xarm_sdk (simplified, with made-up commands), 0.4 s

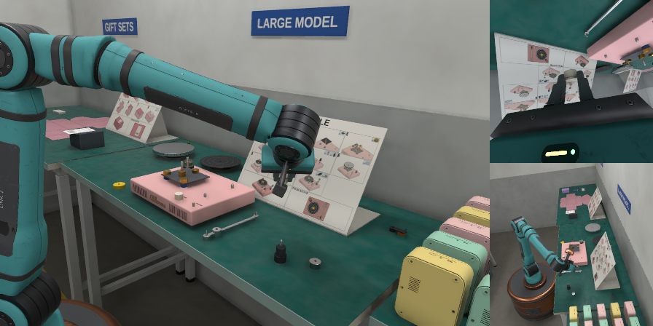R 692 74 164, 4 75 -66, -100 4 -1, 22. Base. Camera 579 -756 460, 2 95 -30, 100 -1 3
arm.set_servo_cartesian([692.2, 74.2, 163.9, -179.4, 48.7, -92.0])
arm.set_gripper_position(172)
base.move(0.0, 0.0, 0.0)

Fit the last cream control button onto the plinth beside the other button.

arm.set_servo_cartesian([560.3, 93.7, 153.0, -180.1, 49.6, -93.8])
arm.set_gripper_position(4)
base.move(0.1, 0.1, 0.0)
